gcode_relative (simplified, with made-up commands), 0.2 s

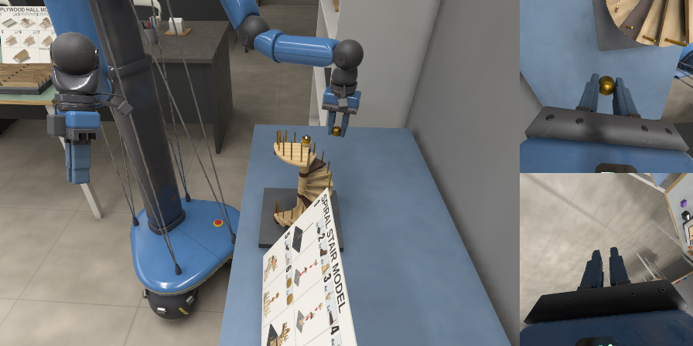R 395 -441 1117, 25 -43 -87, 96 -1 28, 16. L 607 197 981, 0 0 -100, -95 -31 0, 26. Base. Camera 994 -616 1544, -50 59 -64, 77 63 -2

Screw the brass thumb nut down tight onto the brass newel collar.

T2 G91 G1 X0.4 Y0.1 Z0.7 A0.0 B0.0 C0.0 S0.1
